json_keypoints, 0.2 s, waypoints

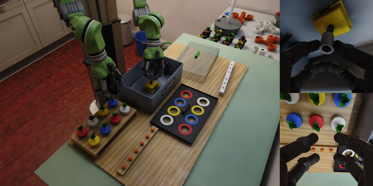R 561 -214 200, 18 11 -98, -49 87 0, 23, tips 18 -19 147, 18 20 147, -18 19 146, -18 -19 146. L 484 30 105, 31 -21 -93, 16 97 -17, 15, tips 18 16 146, 18 -15 146, -18 -6 143, -18 6 142. Base. Camera 1131 -403 774, -62 34 -71, 51 86 -3
{"right": {"points": [539.0, -227.2, 317.0, 571.5, -232.9, 199.7, 550.4, -195.4, 199.8], "thumb": [18.4, -19.4, 146.8], "index": [18.4, 19.6, 146.5], "middle": [-18.4, 19.3, 146.2], "ring": [-18.4, -19.4, 146.1]}, "left": {"points": [445.9, 55.1, 215.7, 486.6, 47.0, 101.7, 480.9, 12.8, 107.5], "thumb": [18.5, 15.9, 145.9], "index": [18.4, -15.3, 145.5], "middle": [-18.4, -6.0, 142.5], "ring": [-18.4, 6.2, 142.4]}, "base": [0.0, 0.0, 0.000]}

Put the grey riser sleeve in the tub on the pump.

{"right": {"points": [539.0, -227.1, 317.0, 571.6, -233.1, 199.7, 550.2, -195.2, 199.8], "thumb": [18.4, -19.6, 146.9], "index": [18.4, 20.0, 146.4], "middle": [-18.4, 19.7, 146.3], "ring": [-18.4, -19.7, 146.2]}, "left": {"points": [446.0, 51.6, 216.7, 485.5, 39.6, 103.6, 482.1, 19.5, 106.4], "thumb": [18.4, 5.3, 141.9], "index": [18.4, -1.2, 139.9], "middle": [-18.4, -0.3, 140.0], "ring": [-18.4, 0.5, 139.9]}, "base": [-0.1, 0.0, 0.000]}
